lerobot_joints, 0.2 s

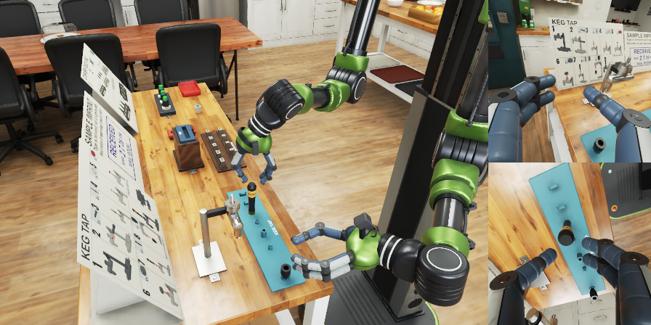R joints -35 9 99 -28 -80 -135, 509 12 145, 0 0 -100, -98 21 0, 32, tips 0 -25 145, 12 24 147, -12 24 146. L joints 45 -4 94 82 -105 4, 515 331 204, 92 -34 -17, -34 -94 0, 36, tips 0 27 145, 12 -26 147, -12 -26 146. Torso joints 798. Base. Camera 738 747 735, -22 -79 -57, -96 28 -1
{"right_j1.pos": -34.6, "right_j2.pos": 9.3, "right_j3.pos": 99.4, "right_j4.pos": -28.5, "right_j5.pos": -80.0, "right_j6.pos": -135.4, "right_grip.pos": 25, "right_thumb_x.pos": 0.0, "right_thumb_y.pos": -25.2, "right_thumb_z.pos": 145.4, "right_index_x.pos": 11.5, "right_index_y.pos": 23.7, "right_index_z.pos": 146.7, "right_middle_x.pos": -11.5, "right_middle_y.pos": 23.7, "right_middle_z.pos": 146.0, "left_j1.pos": 45.0, "left_j2.pos": -3.8, "left_j3.pos": 93.7, "left_j4.pos": 82.1, "left_j5.pos": -105.4, "left_j6.pos": 4.2, "left_grip.pos": 28, "left_thumb_x.pos": 0.0, "left_thumb_y.pos": 26.8, "left_thumb_z.pos": 145.4, "left_index_x.pos": 11.5, "left_index_y.pos": -26.0, "left_index_z.pos": 146.9, "left_middle_x.pos": -11.5, "left_middle_y.pos": -26.2, "left_middle_z.pos": 146.4, "t1.pos": 797.5, "forward.pos": 0.0, "left.pos": 0.0, "turn_left.pos": 0.0}

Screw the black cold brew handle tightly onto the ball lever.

{"right_j1.pos": -33.4, "right_j2.pos": 8.8, "right_j3.pos": 99.3, "right_j4.pos": -28.0, "right_j5.pos": -79.1, "right_j6.pos": -136.1, "right_grip.pos": 25, "right_thumb_x.pos": 0.0, "right_thumb_y.pos": -24.5, "right_thumb_z.pos": 145.6, "right_index_x.pos": 11.5, "right_index_y.pos": 23.6, "right_index_z.pos": 146.7, "right_middle_x.pos": -11.5, "right_middle_y.pos": 23.2, "right_middle_z.pos": 146.1, "left_j1.pos": 45.0, "left_j2.pos": -3.8, "left_j3.pos": 93.7, "left_j4.pos": 82.1, "left_j5.pos": -105.4, "left_j6.pos": 4.3, "left_grip.pos": 29, "left_thumb_x.pos": 0.0, "left_thumb_y.pos": 27.2, "left_thumb_z.pos": 145.4, "left_index_x.pos": 11.5, "left_index_y.pos": -26.7, "left_index_z.pos": 146.3, "left_middle_x.pos": -11.5, "left_middle_y.pos": -26.0, "left_middle_z.pos": 146.4, "t1.pos": 797.5, "forward.pos": 0.0, "left.pos": -0.1, "turn_left.pos": 0.0}
